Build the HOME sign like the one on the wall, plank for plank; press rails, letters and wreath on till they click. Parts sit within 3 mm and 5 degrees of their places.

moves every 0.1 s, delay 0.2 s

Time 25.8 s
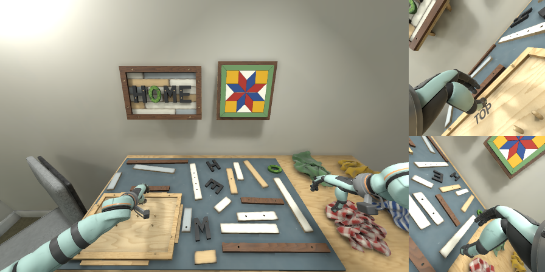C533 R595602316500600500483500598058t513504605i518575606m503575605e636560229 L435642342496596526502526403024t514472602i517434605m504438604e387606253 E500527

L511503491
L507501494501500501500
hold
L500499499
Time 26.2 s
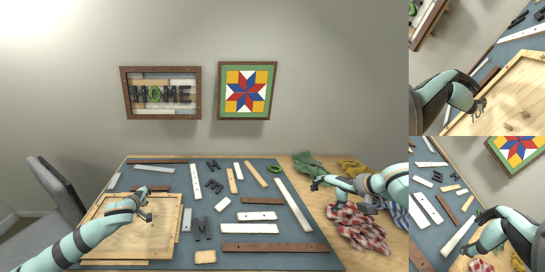C533 R595602316500600500483500598058t513504605i518575606m503575605e636560229 L438643340496596527502527404024t514472602i517434605m504438604e389608252 E500527

hold
L500500499501499500500
L505502497504498501500
L509504496507497502500
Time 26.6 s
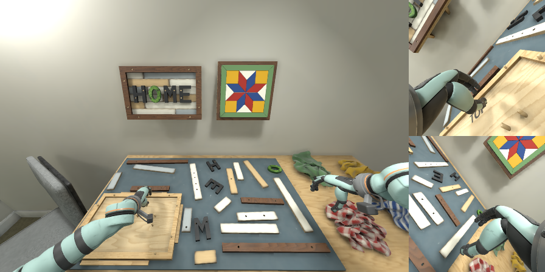C533 R595602316500600500483500598058t513504605i518575606m503575605e636560229 L439643340495596527502528404024t514472602i517434605m504438604e389609252 E500527

L507503497506498502500
L503500498
hold
hold
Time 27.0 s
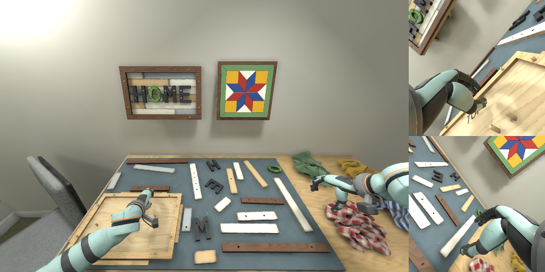C533 R595602316500600500483500598058t513504605i518575606m503575605e636560229 L441645340492594534504535406024t514472602i517434605m504438604e393613249 E500527

L501503498505499500500
L502507496510498500500
L502507497507499500500
L500506498
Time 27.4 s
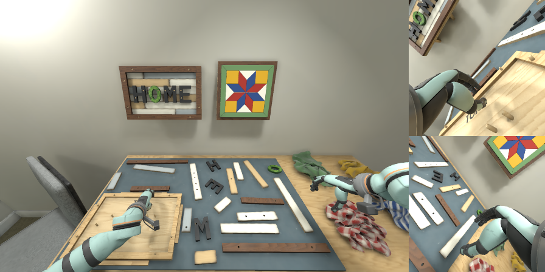C533 R595602316500600500483500598058t513504605i518575606m503575605e636560229 L442646339491592539505540408024t514472602i517434605m504438604e394615248 E500527

L500500499
L500493499
L502493499
L503497499
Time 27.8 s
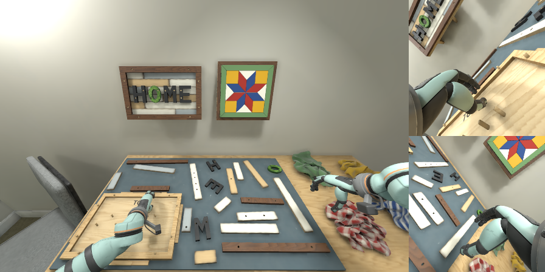C533 R595602316500600500483500598058t513504605i518575606m503575605e636560229 L442647339491590542506543410024t514472602i517434605m504438604e395617245 E500527

L503499499
Le499498503
L499499500
hold
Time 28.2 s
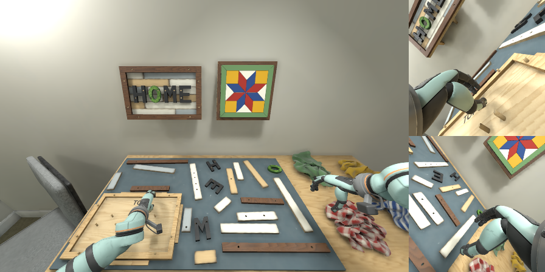C533 R595602316500600500483500598058t513504605i518575606m503575605e636560229 L444646339491590542506543410024t514472602i517434605m504438604e396617246 E500527

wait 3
L499498499
hold
hold
Lt498514502i501502500m500498501
Lt498516502i501499500m500495501
hold
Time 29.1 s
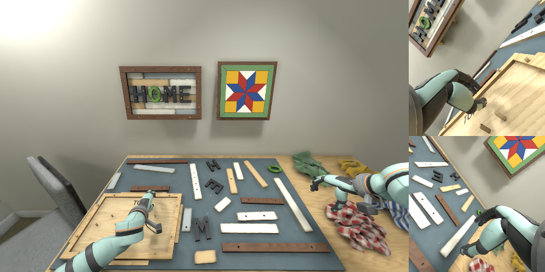C533 R595602316500600500483500598058t513504605i518575606m503575605e636560229 L443646339491590542506543410024t514472602i517434605m504438604e395616246 E500527

Lm500497500
hold
hold
hold
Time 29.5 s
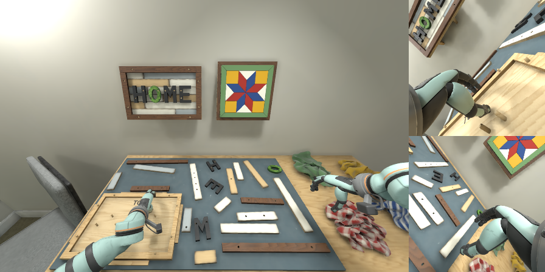C533 R595602316500600500483500598058t513504605i518575606m503575605e636560229 L443646339491590542506543410042t512487604i518433605m504433605e395616246 E500527

L500498499
L500497499
L499497500
L499497501
L499498505
L499498509
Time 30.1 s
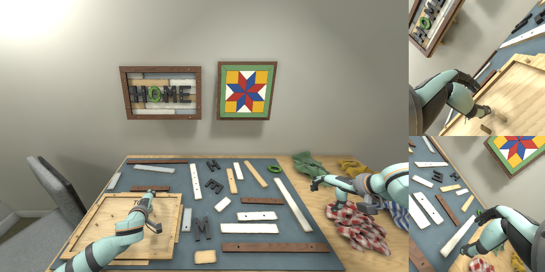C533 R595602316500600500483500598058t513504605i518575606m503575605e636560229 L443646339491590542506543410042t512488604i518433605m504433605e395616247 E500527

L500498510
L500498509
L500499505
hold
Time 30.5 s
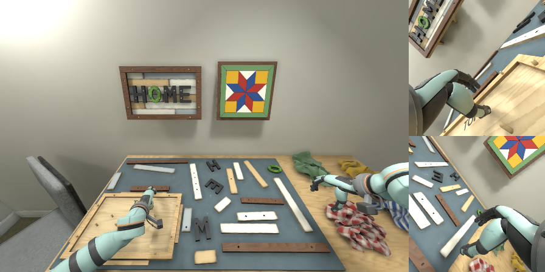C533 R595602316500600500483500598058t513504605i518575606m503575605e636560229 L443646343491590542506543410042t512488604i518433605m504433605e396616249 E500527

L499498497
L499496494
L499489495
L499482498497500500500
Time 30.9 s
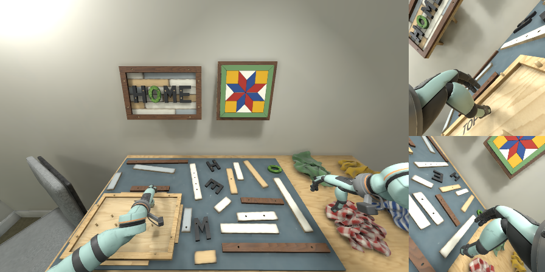C533 R595602316500600500483500598058t513504605i518575606m503575605e636560229 L443645344491590542506543410042t512488604i518433605m504433605e396616250 E500527

L499484501490500498500e497491515
L499489502483500496500e498489521
L498492502478500495500e501489524
L499493502478500495500e504488525
